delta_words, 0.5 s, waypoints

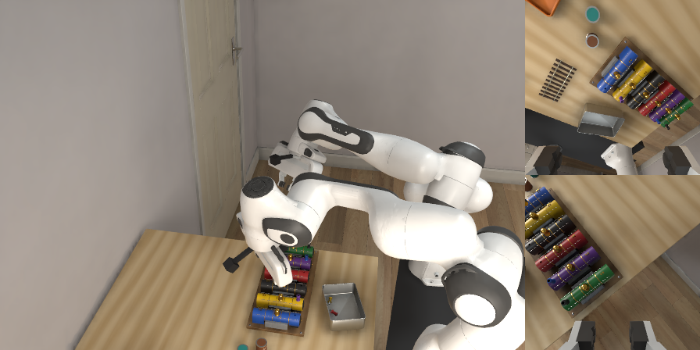R 60 1020 1463, -40 81 -43, -64 9 76, 26. L -2 960 1031, 6 98 19, -46 -14 88, 80. Camera 1248, -1 56 83, 100 2 0

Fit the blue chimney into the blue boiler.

R right 80 down 113 near 138 tipnear 5 ccw 8 tipleft 13 close 1 L right 0 tipaway 0
